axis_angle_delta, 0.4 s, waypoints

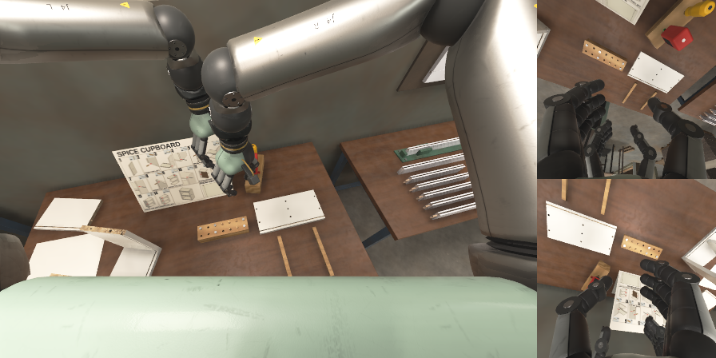R 416 84 388, -2 7 -100, -60 80 6, 40, tips 0 -30 145, 23 28 146, 0 28 146, -23 27 146. L 503 142 400, -16 -12 -98, 59 -81 0, 62, tips 0 41 145, 23 -39 147, 0 -39 147, -23 -39 147. Base. Head 0 57. Camera 127 -1 853, 54 0 -84, 0 -100 0

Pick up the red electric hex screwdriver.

right position: 0.0 0.0 0.0; rotation: -0.97 -0.22 0.03 0.2; gripper: 4.0; thumb: 0.0 0.0 0.0; index: 0.0 0.1 0.0; middle: 0.0 0.0 0.0; ring: 0.0 0.0 0.0
left position: 0.0 0.1 0.0; rotation: -0.95 -0.29 0.15 0.2; gripper: 6.3; thumb: 0.0 0.0 0.0; index: 0.0 -0.1 0.0; middle: 0.0 0.0 0.0; ring: 0.0 0.0 0.0
base: -0.2 -1.2 -3.8
